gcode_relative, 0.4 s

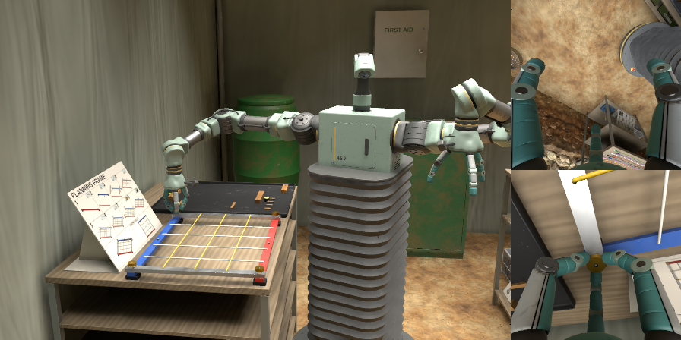R 305 -660 56, 0 1 -100, 93 -36 -1, 21, tips 0 -18 146, 16 9 146, -16 10 146. L 382 415 328, 0 0 -100, 0 -100 0, 142, tips 0 82 147, 71 -41 147, -71 -41 147. Base. Camera 1870 638 743, -83 -49 -26, -51 86 -2

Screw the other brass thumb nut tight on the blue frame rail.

T1 G91 G1 X0.0 Y0.0 Z0.0 A0.0 B0.0 C0.0 S6.6
